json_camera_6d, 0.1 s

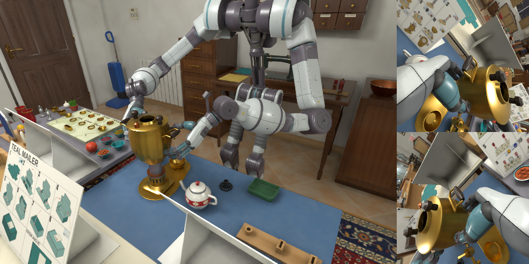R -230 -7 1005, 69 56 -45, -68 72 -15, 84, tips 20 13 153, 28 118 153, 4 116 154. L -111 29 937, -90 15 42, 8 -87 49, 83, tips 18 -11 153, 28 -116 153, 5 -114 154. Base. Camera 662, -4 -87 -49
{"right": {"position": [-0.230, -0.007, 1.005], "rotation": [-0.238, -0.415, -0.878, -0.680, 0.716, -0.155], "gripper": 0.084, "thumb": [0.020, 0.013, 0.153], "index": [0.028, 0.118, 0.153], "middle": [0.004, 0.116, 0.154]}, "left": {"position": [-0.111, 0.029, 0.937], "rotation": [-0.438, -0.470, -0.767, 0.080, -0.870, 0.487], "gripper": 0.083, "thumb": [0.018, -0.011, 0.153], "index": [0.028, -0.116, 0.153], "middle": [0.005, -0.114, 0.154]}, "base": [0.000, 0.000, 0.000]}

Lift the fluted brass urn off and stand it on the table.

{"right": {"position": [-0.217, -0.043, 0.979], "rotation": [-0.225, -0.430, -0.874, -0.650, 0.735, -0.194], "gripper": 0.069, "thumb": [0.021, 0.014, 0.154], "index": [0.029, 0.105, 0.155], "middle": [0.005, 0.108, 0.154]}, "left": {"position": [-0.122, -0.016, 0.924], "rotation": [-0.429, -0.483, -0.764, 0.122, -0.869, 0.480], "gripper": 0.068, "thumb": [0.022, -0.013, 0.153], "index": [0.030, -0.104, 0.155], "middle": [0.006, -0.106, 0.154]}, "base": [0.000, 0.000, 0.000]}
